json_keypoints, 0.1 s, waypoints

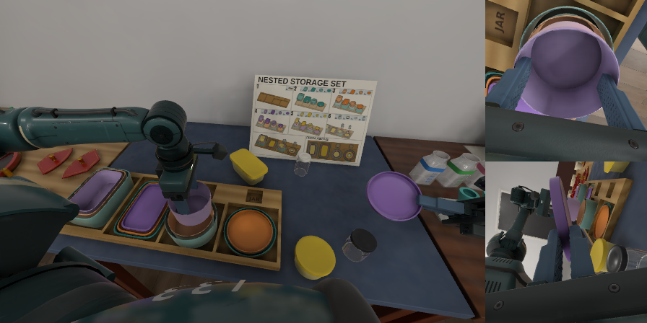R 484 -212 175, -9 100 -1, 47 3 -88, 10. L 313 265 135, 0 -1 -100, -92 -38 0, 73. Base. Head 24 43. Camera 105 34 523, 67 30 -68, 41 -91 0
{"right": {"points": [494.2, -332.0, 176.4, 476.9, -213.0, 188.4, 491.0, -212.0, 162.1]}, "left": {"points": [313.1, 266.1, 255.2, 270.5, 247.8, 135.2, 356.4, 283.2, 135.3]}, "base": [0.0, 0.0, 0.000], "head": [0.417, 0.752]}

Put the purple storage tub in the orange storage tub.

{"right": {"points": [493.6, -332.1, 176.6, 483.5, -212.4, 185.2, 483.9, -212.6, 165.2]}, "left": {"points": [308.6, 272.2, 249.2, 262.0, 252.5, 128.9, 356.6, 292.2, 129.6]}, "base": [-0.1, 0.0, 0.000], "head": [0.414, 0.752]}
